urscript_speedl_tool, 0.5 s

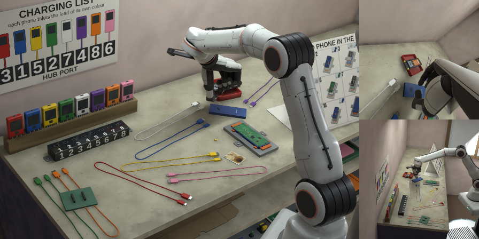R 220 1078 1711, 17 98 -8, 54 -2 84, 5, tips 24 47 155, 25 86 156, 9 62 105, -14 57 93, -30 56 84. Camera 1139, 5 57 82, 100 -8 0

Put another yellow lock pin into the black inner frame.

speedl(in_tool([-0.049, -0.080, 0.010, 0.11, 0.20, 0.67]), a=5)
rq_move(245)
set_thumb([0.000, 0.000, 0.000])
set_index([0.000, 0.000, 0.000])
set_middle([0.000, 0.000, 0.000])
set_ring([0.000, 0.000, 0.000])
set_little([0.000, 0.000, 0.000])
